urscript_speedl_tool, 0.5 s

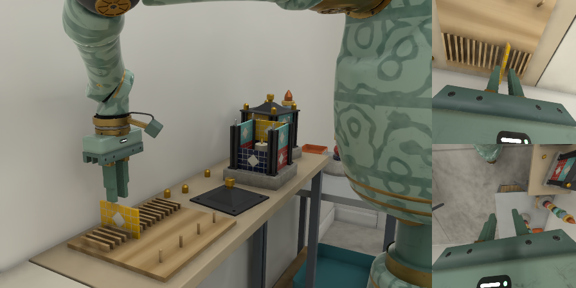R 500 7 1184, -1 100 1, -94 -1 34, 34. L -189 284 727, 1 100 0, -50 0 -86, 18. Base. Camera 379, 0 25 97, 100 0 0

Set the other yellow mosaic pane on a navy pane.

speedl(in_tool([0.000, 0.000, 0.000, 0.00, 0.00, 0.00]), a=5) # right
rq_move(175) # right
speedl(in_tool([0.001, -0.001, 0.036, 0.00, 0.00, 0.00]), a=5) # left
rq_move(214) # left
set_base([0.000, 0.000, 0.000])
